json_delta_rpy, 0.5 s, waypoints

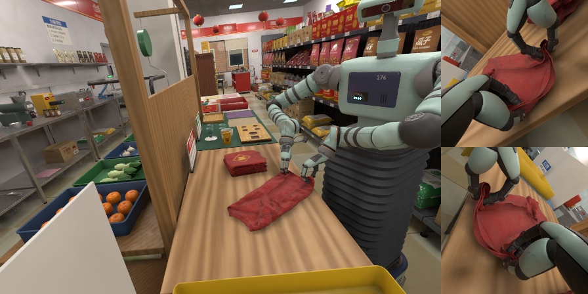R 400 -137 850, 5 1 -100, 82 58 5, 8, tips 13 31 102, 18 51 104, 3 53 104. L 376 -24 851, 5 1 -100, -97 26 -4, 4, tips 14 -35 102, 18 -50 104, 3 -52 104. Base. Camera 1003 498 1333, -39 -84 -37, -89 45 -10

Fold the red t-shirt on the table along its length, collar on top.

{"right": {"position": {"x": -0.1, "y": -0.1, "z": 32.2}, "rotation": {"roll": -0.8, "pitch": 2.5, "yaw": 0.0}, "grip": 0.21, "thumb": {"thumb_x": -0.7, "thumb_y": -7.8, "thumb_z": 2.7}, "index": {"index_x": 0.0, "index_y": 4.3, "index_z": 1.6}, "middle": {"middle_x": 0.0, "middle_y": 2.1, "middle_z": 1.2}}, "left": {"position": {"x": -0.2, "y": -0.3, "z": 32.7}, "rotation": {"roll": -0.4, "pitch": 2.2, "yaw": 0.0}, "grip": 0.12, "thumb": {"thumb_x": -1.0, "thumb_y": 4.3, "thumb_z": 1.4}, "index": {"index_x": 0.0, "index_y": -0.8, "index_z": 0.3}, "middle": {"middle_x": 0.0, "middle_y": -0.1, "middle_z": 0.3}}, "base": {"forward": -0.3, "left": -0.1, "turn_left": 0.0}}
